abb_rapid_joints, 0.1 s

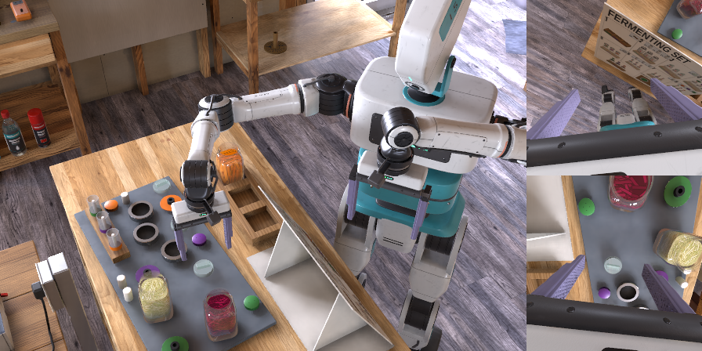R joints 85 57 -73 81 -95 103 -19, 509 -390 163, -1 0 -100, 68 -73 -1, 104. L joints 128 9 -97 71 -54 102 -117, 440 18 375, 0 0 -100, 0 -100 0, 128. Torso joints 407. Base. Camera 1362 165 1374, -66 -30 -69, -41 91 -1
T_ROB_R: MoveAbsJ [84.7,56.8,-72.8,81.5,-94.5,102.9,-19.3], vmax, fine, tool0;
T_ROB_R: g_MoveTo 103.8;
T_ROB_L: MoveAbsJ [128.4,9.1,-97.0,70.9,-53.9,101.6,-116.7], vmax, fine, tool0;
T_ROB_L: g_MoveTo 128.0;
Set_torso [406.8];
Set_base [0.0,0.0,0.0];

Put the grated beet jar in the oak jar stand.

T_ROB_R: MoveAbsJ [85.9,47.4,-73.5,72.0,-97.1,102.0,-19.1], vmax, fine, tool0;
